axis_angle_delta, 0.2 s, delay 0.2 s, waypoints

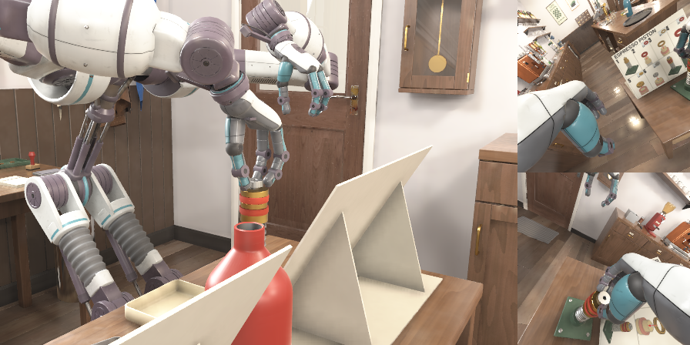R 678 -249 211, 0 1 -100, 25 97 1, 26, tips 17 35 153, 36 80 155, 8 83 154. L 566 127 308, 0 0 -100, -100 -1 0, 57, tips 21 -20 153, 30 -96 155, 6 -97 155. Base. Camera 1176 -997 408, -53 82 -20, 84 55 1

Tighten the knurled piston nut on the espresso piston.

right position: 0.0 0.0 2.8; rotation: 0.07 -0.91 -0.42 0.2; gripper: 5.1; thumb: 0.4 -1.3 0.1; index: -0.1 1.3 0.0; middle: 0.0 1.5 0.1
left position: 0.0 0.0 0.0; rotation: -0.34 -0.11 0.93 0.2; gripper: 5.7; thumb: 0.0 0.1 0.0; index: 0.0 0.0 0.0; middle: 0.0 0.0 0.0
base: 0.0 0.0 0.0
